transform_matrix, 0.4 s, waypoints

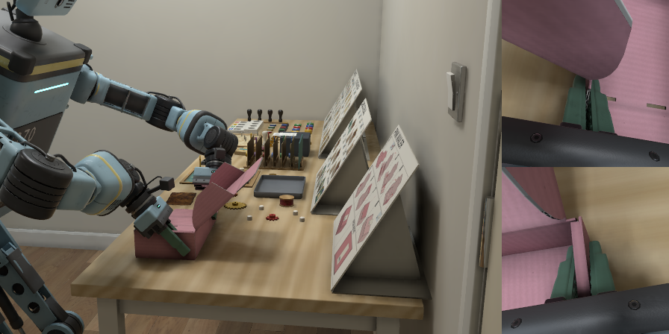R 498 -112 28, 68 4 -74, 8 -100 1, 11. L 516 96 39, 0 -65 -76, -100 0 0, 3. Base. Camera 830 -1365 533, -14 96 -24, 99 14 0
right matrix: 0.733 0.076 0.676 0.498 0.062 -0.997 0.044 -0.112 0.678 0.009 -0.735 0.028; gripper: 0.011
left matrix: 0.003 -1.000 0.000 0.516 -0.764 -0.002 -0.646 0.096 0.646 0.002 -0.764 0.039; gripper: 0.003
base: 0.000 0.000 0.000

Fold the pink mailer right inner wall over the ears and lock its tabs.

right matrix: 0.711 0.103 0.695 0.499 0.071 -0.995 0.074 -0.111 0.699 -0.003 -0.715 0.010; gripper: 0.008
left matrix: -0.002 -1.000 0.000 0.517 -0.762 0.002 -0.648 0.095 0.648 -0.001 -0.762 0.039; gripper: 0.000
